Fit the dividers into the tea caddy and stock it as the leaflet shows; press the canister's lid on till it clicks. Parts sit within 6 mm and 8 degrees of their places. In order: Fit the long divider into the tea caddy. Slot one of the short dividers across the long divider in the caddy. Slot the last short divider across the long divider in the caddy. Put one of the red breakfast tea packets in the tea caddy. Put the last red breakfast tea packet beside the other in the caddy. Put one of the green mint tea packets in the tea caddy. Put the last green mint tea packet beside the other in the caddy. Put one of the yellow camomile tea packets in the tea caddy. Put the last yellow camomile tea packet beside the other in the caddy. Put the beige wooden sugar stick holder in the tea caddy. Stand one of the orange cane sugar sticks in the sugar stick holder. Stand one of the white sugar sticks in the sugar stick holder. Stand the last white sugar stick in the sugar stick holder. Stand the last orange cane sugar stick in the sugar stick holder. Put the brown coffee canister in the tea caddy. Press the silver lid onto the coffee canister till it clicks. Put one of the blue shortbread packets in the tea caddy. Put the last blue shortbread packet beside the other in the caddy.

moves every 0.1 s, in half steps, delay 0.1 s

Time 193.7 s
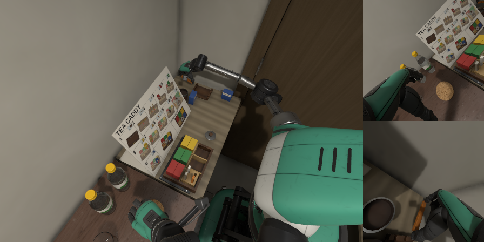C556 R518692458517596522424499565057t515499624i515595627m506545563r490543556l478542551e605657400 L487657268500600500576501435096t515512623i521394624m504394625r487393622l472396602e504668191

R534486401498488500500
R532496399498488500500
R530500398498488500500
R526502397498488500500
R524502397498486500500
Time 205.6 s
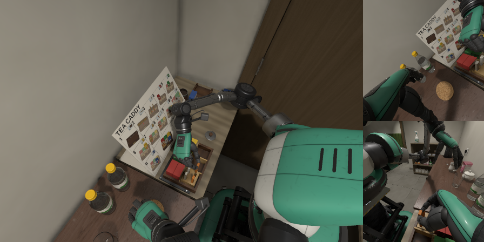C556 R523674317553581473456499410003t515535624i515560626m507544567r490541560l479540555e577656392 L487657268500600500576501435096t515512623i521394624m504394625r487393622l472396602e504668191

hold
hold
hold
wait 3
R500500500
R498506500
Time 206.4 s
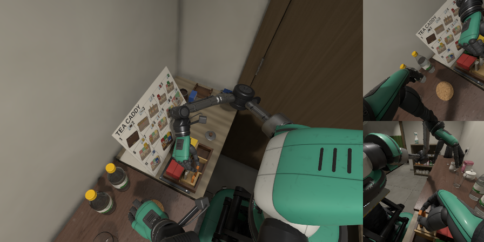C556 R523675315554580472456498410003t515535624i515560626m507544567r490541560l479540555e576658391 L487657268500600500576501435096t515512623i521394624m504394625r487393622l472396602e504668191

R498510502
R500508502
R500506500
R500506498
R500508498
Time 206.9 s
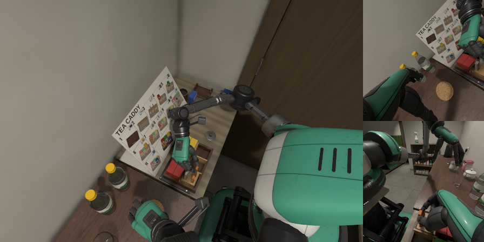C556 R522677315554580472456498410003t515535624i515560626m507544567r490541560l479540555e576659391 L487657268500600500576501435096t515512623i521394624m504394625r487393622l472396602e504668191

R502510500
R502510500
R500510500
R500510500
R500512500t500504499i501495499m500500501
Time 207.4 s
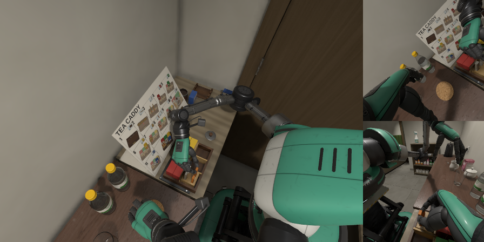C556 R522680315554580472456498410003t515535624i515560626m507544567r490541560l479540555e577660391 L487657268500600500576501435096t515512623i521394624m504394625r487393622l472396602e504668191

R500512500
R500510500
R500508500
hold
hold
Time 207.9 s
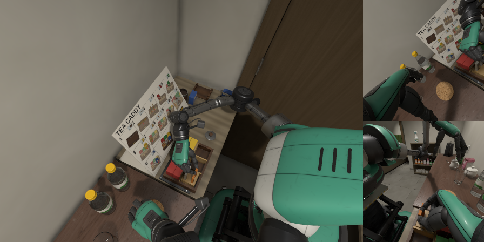C556 R522683315554580472456498410003t514534624i516560626m507544568r490541560l479540555e577661391 L487657268500600500576501435096t515512623i521394624m504394625r487393622l472396602e504668191

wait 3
Rt500502499i500498499
Rt500501500i500499500
Rt500499500i500501500
Rt500498500i500502500
Rt500498500i500502500
Rt500498500i500502500
Rm500500502r500500502l500500501
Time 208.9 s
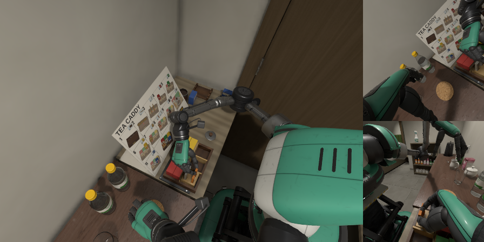C556 R522683315554580472456498410005t514533624i516561626m507544568r490541560l479540555e577661391 L487657268500600500576501435096t515512623i521394624m504394625r487393622l472396602e504668191

Rt501499500l500499502
Rr500500503l500498503
Rm499500502
Ri499500500r500500502l500500502
Rm500500502r500500502
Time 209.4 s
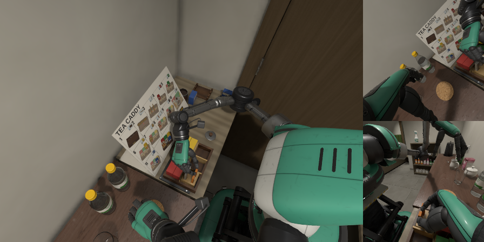C556 R522683315554580472456498410008t515531624i516563626m507544570r490541563l478538557e577661391 L487657268500600500576501435096t515512623i521394624m504394625r487393622l472396602e504668191

Rm500500502l501501501
Rm500500502l501500501
R502492498m500500502r500499501 L502492498e503490497
R502480498e502504490 L502478498e507478495
R502468498502500502500e504502482 L504466499502500502500e511464494
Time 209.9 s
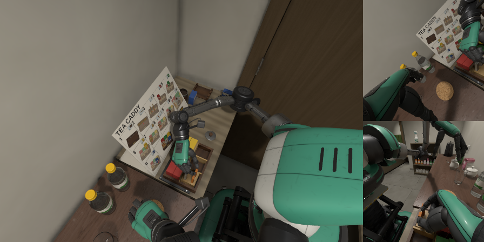C556 R522682315554580472456498410008t515531624i515563626m506543573r490540566l479539559e577661391 L487656268500600500576501435096t515512623i521394624m504394625r487393622l472396602e504667191

R502460500e505490479 L504458499e514454493
R502450500e503480478 L502450498e513448495
R502446500e503476478 L500444500e510446500
R500454498e504472480 L500452500e511450498
R500460500e504468482 L500460500e513456497
